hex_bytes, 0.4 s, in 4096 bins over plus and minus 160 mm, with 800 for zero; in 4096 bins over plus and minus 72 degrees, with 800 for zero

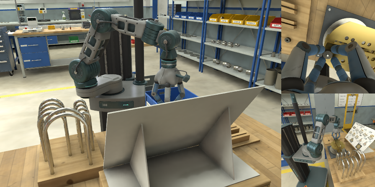R 106 394 864, 0 100 0, -99 0 15, 29, tips 0 -24 157, 24 0 157, 0 23 157, -22 0 157. Base. Camera 561, -1 37 93, 100 2 0

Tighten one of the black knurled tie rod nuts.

7FB7FD78A8008007F2BD98007AD8008818008028008617FE768800805800800800
